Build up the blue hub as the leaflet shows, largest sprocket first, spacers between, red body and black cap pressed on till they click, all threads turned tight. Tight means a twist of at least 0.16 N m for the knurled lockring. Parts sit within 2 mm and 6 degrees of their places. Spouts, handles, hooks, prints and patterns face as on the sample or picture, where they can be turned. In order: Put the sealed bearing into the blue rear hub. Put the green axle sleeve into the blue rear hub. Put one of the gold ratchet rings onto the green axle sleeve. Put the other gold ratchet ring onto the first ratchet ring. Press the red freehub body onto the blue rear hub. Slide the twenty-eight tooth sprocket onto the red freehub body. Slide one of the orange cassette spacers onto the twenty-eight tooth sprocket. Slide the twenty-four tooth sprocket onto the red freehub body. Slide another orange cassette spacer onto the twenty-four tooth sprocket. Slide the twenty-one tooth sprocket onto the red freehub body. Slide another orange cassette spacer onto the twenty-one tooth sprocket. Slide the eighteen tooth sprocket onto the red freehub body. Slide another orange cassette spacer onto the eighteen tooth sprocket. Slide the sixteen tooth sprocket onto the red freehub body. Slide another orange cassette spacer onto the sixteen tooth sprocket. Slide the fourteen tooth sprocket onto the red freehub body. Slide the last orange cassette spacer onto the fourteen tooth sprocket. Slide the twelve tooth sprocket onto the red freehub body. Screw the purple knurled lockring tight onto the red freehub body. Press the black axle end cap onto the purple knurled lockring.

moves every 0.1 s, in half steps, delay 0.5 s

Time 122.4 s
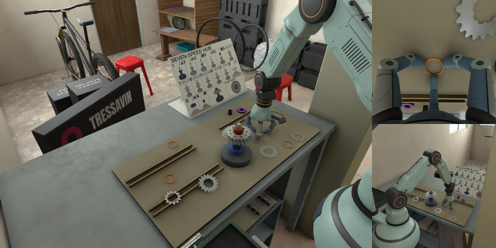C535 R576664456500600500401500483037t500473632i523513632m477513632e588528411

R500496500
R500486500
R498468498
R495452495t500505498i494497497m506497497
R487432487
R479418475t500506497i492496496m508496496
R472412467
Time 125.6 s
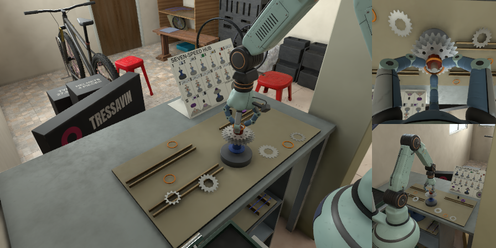C535 R545628423500600500401500483037t500474632i523513632m477513632e582501377

R500510500
R500510500
R500510500
R500510500
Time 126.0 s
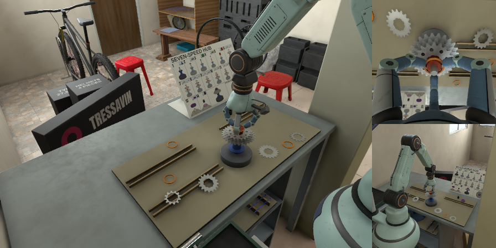C535 R545630423500600500401500483037t500474632i523513632m477513632e581502378

R500508500
hold
hold
Rt500504498i494497497m505497497
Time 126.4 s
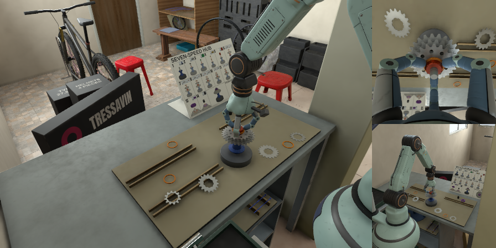C535 R545632423500600500401500483037t500474632i523513632m477513632e580503379

Rt500499500i499500500m501500500
Rt500498500i502501500m498501500
Rt500495500i504502500m496502500
Rt500496500
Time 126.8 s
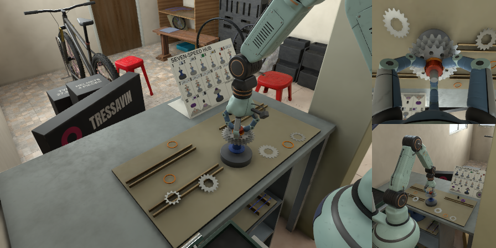C535 R545634423500600500401500483037t500474632i523513632m477513632e579503380

hold
Rm499501500
hold
R500496500i500501500
R500488500
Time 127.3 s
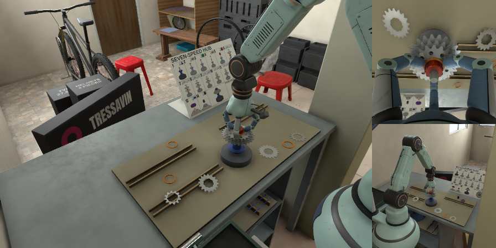C535 R545634423500600500401500483042t500470632i525514632m475514632e579504380

R500474500
R500458500
R500448500
R500446500
R500454500
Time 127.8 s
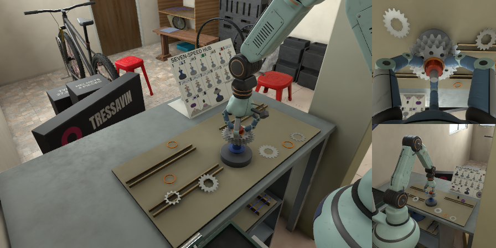C535 R545633423500600500401500483046t500469632i527515632m474515632e579503380

R500468502
R500482502
hold
Rm499500500
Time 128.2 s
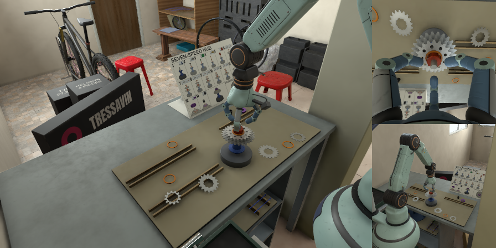C535 R545624423500600500401500483046t500469632i527516632m474515632e583500376

hold
hold
Rt500498502i502501502m498501502
Rt500488510i511506510m489507510
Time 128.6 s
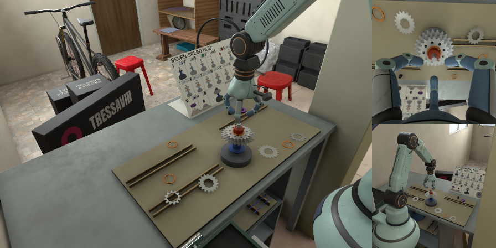C535 R545618423500600500401500483046t500469632i527516632m474515632e585497372

Rt500474514i527516515m473516515
Rt500458511i535520512m465520512
Rt500467505i531518504m470517504
Rt500477499i519511499m482511499
hold
Rm497502499
hold
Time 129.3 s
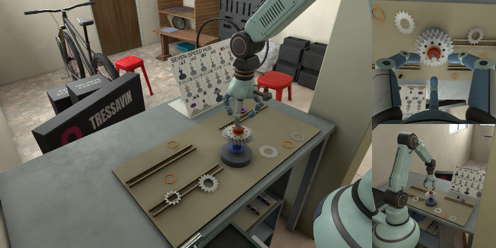C535 R545618423500600500401500483074t500456643i539523643m461523643e585497372

hold
R500498500t500513500i490494500m510494500
R502494500i489494500
R506490501500498500500t500511500i491495500m509494500
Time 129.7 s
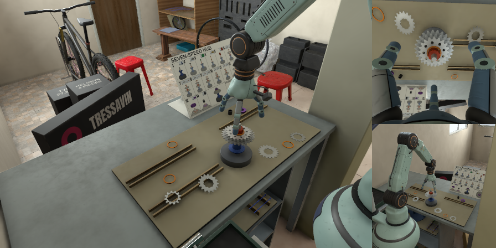C535 R545618423500600500401500483142t500421647i570540647m431540647e585497372

R514488501500496500500t500506499i491495499m509495499
R524490503500494500500t500505500i491494500m509495500
R534492505500494500500t500505500i491494500m509495500
R541496507500492500500t500506500i490494500m510494500
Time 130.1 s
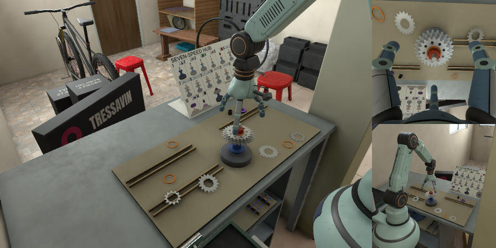C535 R545618423500600500401500483142t500419646i571541647m430541647e586497372

R546500506500492500500t500507500i490495500m510494500
R548510506500492500500t500508500i490495500m510494500
R547520508502490498500t500508500i491495500m509495500
R541530507500492498500t500508500i496497500m504497500
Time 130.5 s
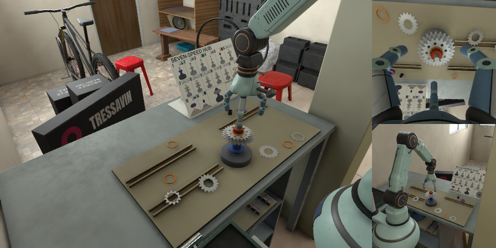C535 R548615423500600500402500480112t500435646i555532647m445532647e588496371

R538536504500494500500t500508500i496498500m503498500
R532542505500496500500t500505500m502499500
R528544504i494496499m506496499
R524546503500498498500t500504500i499499500m501499500
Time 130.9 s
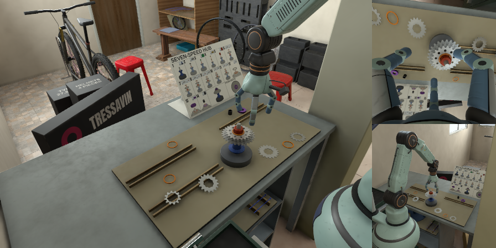C535 R558616425499600500403499475089t500443647i543525647m457525647e592494370

R522548503500496498500t500505500i495497499m505497499
R522548503500496500500t500510499i490494498m510495498
R521548505502496500500t500501500i502501500m498501500
R521548505502496500500m495503501
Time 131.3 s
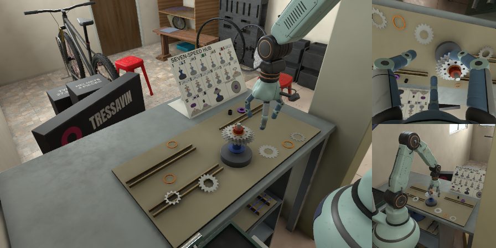C535 R566623426499600500405499470074t500453647i538522647m462522647e593496374

R522548503500496500500
R518548502t500499500
R516546501500498500500
R512540501
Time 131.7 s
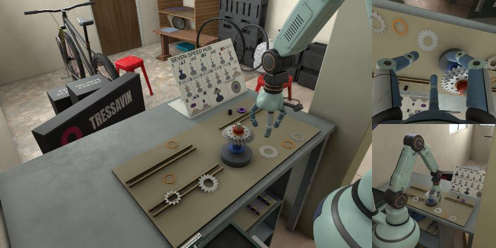C535 R571632427500600500405500468064t500457647i534519646m466519646e591500381

R508536502500498498500
R504530501
R502522500
R500514500
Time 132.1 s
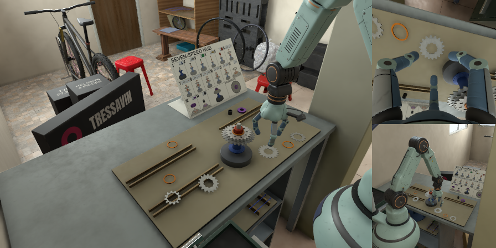C535 R576645427500600500406500465068t500457647i536521646m464521647e590505389

R500508500
hold
R500502500
hold
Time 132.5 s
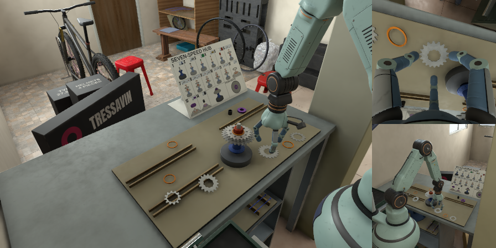C535 R578653428500600500407500464069t500457646i536521646m464521647e588510395

hold
R500508498
R500514498
R498518500
